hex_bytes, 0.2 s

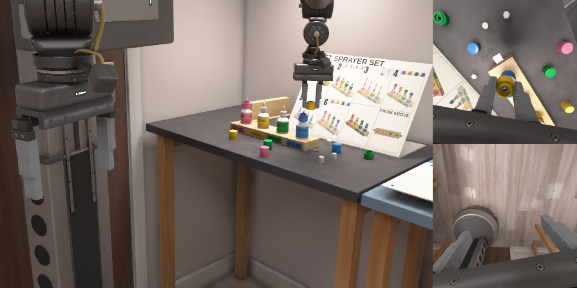R -180 217 572, 0 100 0, -52 0 -86, 110. L 288 302 1409, 0 100 0, -100 0 4, 27. Base. Camera 447, 0 29 96, 100 -1 0

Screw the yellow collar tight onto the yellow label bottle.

8008008008008008000006669227BF7F480A35BFED800800800
